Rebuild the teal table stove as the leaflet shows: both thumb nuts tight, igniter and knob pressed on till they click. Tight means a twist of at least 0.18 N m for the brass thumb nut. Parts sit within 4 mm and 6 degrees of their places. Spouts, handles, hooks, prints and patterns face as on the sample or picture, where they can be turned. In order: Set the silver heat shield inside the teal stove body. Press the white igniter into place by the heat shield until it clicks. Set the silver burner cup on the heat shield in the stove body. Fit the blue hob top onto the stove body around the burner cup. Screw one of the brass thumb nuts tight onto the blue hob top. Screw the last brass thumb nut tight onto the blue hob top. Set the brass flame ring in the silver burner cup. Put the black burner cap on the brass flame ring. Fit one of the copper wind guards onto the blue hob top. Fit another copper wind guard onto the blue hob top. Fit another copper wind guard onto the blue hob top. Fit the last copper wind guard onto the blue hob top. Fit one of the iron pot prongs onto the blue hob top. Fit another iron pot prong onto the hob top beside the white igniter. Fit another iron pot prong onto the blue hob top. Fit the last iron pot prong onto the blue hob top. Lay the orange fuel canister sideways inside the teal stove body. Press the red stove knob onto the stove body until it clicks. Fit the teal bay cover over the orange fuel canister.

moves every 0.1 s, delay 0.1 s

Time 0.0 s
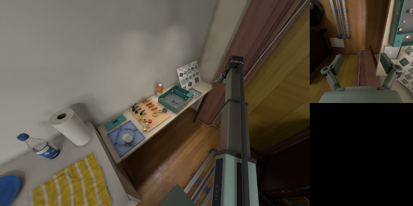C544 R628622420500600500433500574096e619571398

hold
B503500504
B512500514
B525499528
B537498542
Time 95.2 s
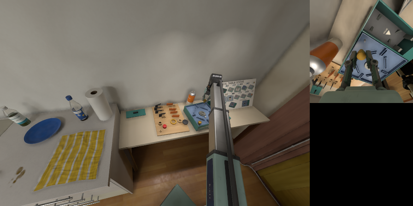C544 R621661433500600500579500439025e613606410

R508515503500493499500
hold
hold
hold
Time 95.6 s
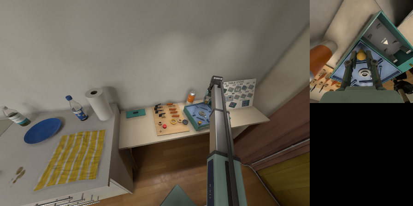C544 R623665434501600500583500444025e614610410

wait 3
R500501500
R500502501500500501500
R500503501
R500504501
R500504500
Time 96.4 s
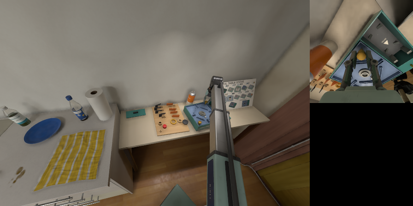C544 R623666434500600500583500444025e615611411

R500504500
R500505500
R500506500
R500505500
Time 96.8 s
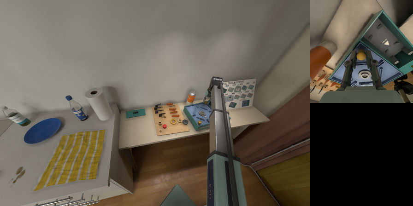C544 R623668434500600500583500444025e615612411

R500505500
hold
hold
hold
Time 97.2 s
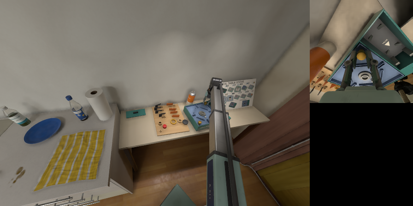C543 R623669434500600500583500444025e615613411

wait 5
R500500500500503500507
R500500500500509500500
R500500500500526500500
R500500500500544500500
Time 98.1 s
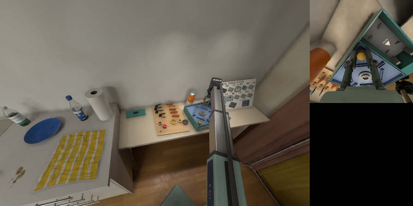C543 R623669434500600500579500438025e615613411

R500500500500556500500
R500500500500561500500
R500500500500562500500
R500500500500562500500
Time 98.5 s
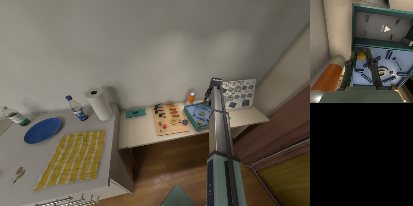C543 R623669434500600500523500403025e615613411

R500500500500562500500
R500500500500562500500
R500500500500562500500
R500500500500562500500
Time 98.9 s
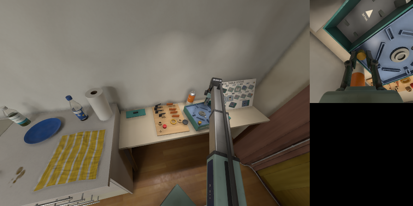C543 R623669434500600500449500414025e615613411

R500499501500562500500
R500499501500562500500
R500499501500562500500
R500499501500562500500
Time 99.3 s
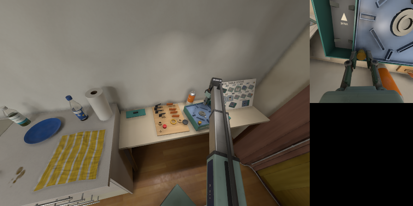C543 R623669434500600500404500473025e615613411

R500499501500562500500
R500499501500562500500
R500499501500562500500
R500499501500563500500
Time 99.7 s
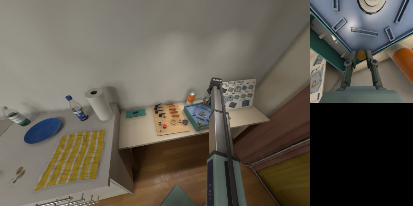C543 R623669434500600499412500548025e615613411

R500499501500563499500
R500499500500562499500
R500499500500562499500
R500499500501562500500
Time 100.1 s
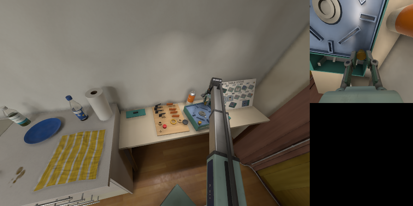C544 R623669434500600500470500595025e615613411

R500499500501562500500
R501499500500562500500
R501499500500562500500
R500499500500562500500
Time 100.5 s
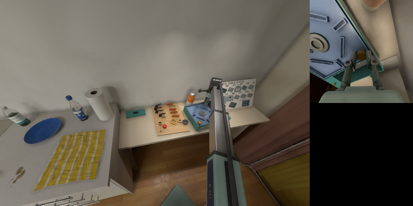C544 R623669434500600500545500589025e615613411

R500499500500562500500
R500499500500562500500
R500499500500562500500
R500499500500559500500
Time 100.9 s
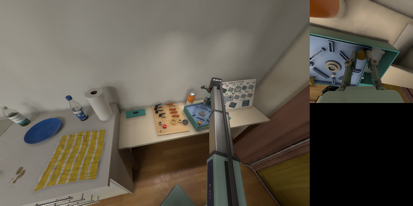C544 R623669434500600500594500533025e615613411

R500499500500541500500
R500499500500521500500
hold
hold
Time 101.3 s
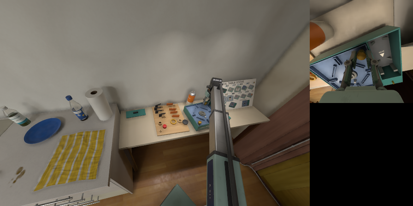C544 R623669434500600500599500488025e615613411

hold
R500500500500498500510
R500500500500493500509
R500500500500474500500
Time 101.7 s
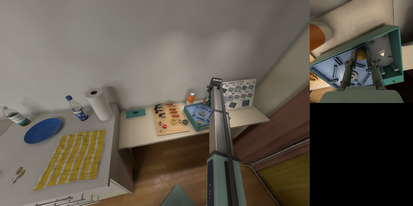C543 R623669434500600500600500491032e615614411

R500500500500454500500
R500500500500440500500
R500500500500435500500
R500500500500434500500
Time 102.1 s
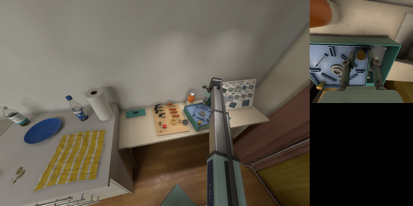C543 R623669434500600500585500552035e615613411

R500500500500434500500
R500500500500434500500
R500500500500433500500
R500500500500433500500
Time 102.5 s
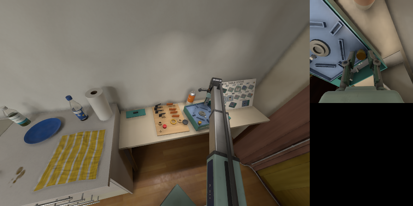C544 R623669434500600500520500598035e615613411

R500500500500433500500
R500500500500434500500
R500500500500435500500
R500500500500435500500
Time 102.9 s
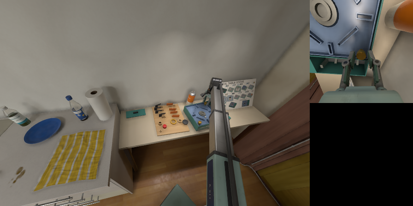C543 R623669434500600500442500582035e615613411

R500500500500434500500
R500500500500434500500
R500500500500434500500
R500500500500434500500
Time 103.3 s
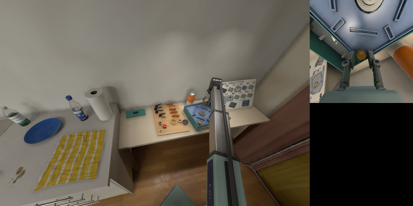C544 R623669434500600500401500514035e615613411

R500500500500433500500
R500500500500433500500
R500500500500433500500
R500500500500434500500
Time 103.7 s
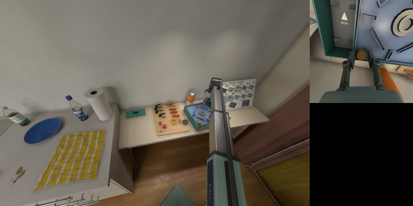C543 R623669434500600500422500437035e615613411

R500500500500438500488
R500500500500458500500
R500500500500485500500
R500500500500519500500
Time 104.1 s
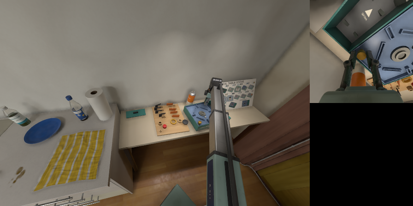C543 R623669434500600500467500406026e615614411

R500500500500545499500
R500500500500560499500
R500500500500565500500
R500500500500567500500
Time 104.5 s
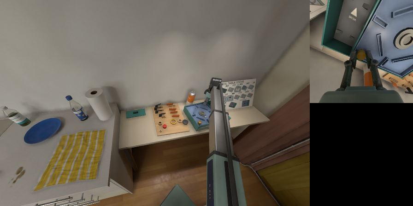C544 R623669434500600500418500443026e615614411

R500500500500567500500
R500500500500567500500
R500500500500566500500
R500500500500566500500
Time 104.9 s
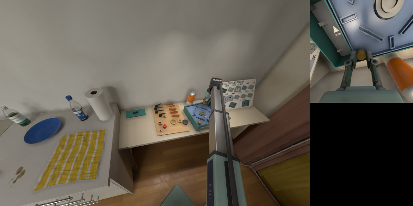C544 R623669434500600500402500522026e615614411

R500500500500566500500
R500500500500566500500
R500500500500566500500
R500500500500566500500
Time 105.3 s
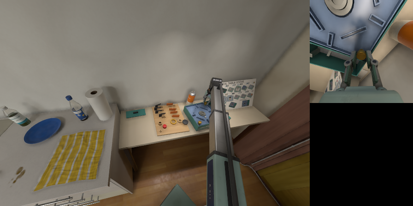C543 R623669434500600500449500586026e615614411

R500500500500566500500
R500500500500566500500
R500500500500566500500
R500500500500566500500
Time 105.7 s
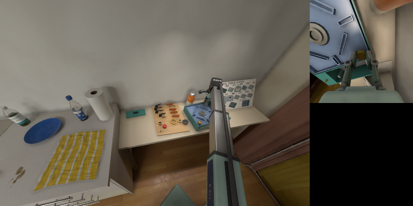C543 R623669434500600500528500596026e615614411

R500500500500567500500
R500500500500567500500
R500500501500566500500
R500500501500566500500
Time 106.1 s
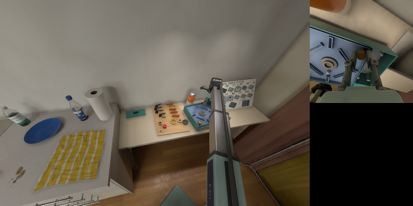C543 R623669434500600500589500545026e615614411

R500500501500563500500
R500500501500544500500
R500500501500522500500
hold
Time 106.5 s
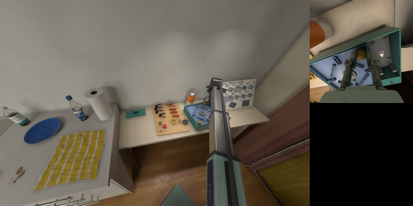C543 R623669434500600500599500489026e615614411

hold
hold
R500500501500498500510
R500500501500492500508
R500501501500473500500
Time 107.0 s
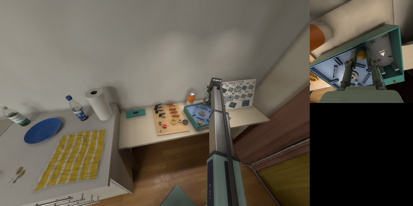C543 R623669434500600500599500488027e615614411

R500501500500453500500
R500500499500440500500
R500500499500435500500
R500500500500434500500
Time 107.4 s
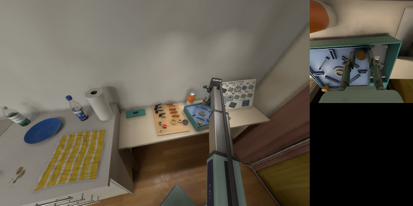C544 R623670434500600500590500543034e615614411

R500500500500434500500
R500500500500434500500
R500500500500433500500
R500500500500433500500
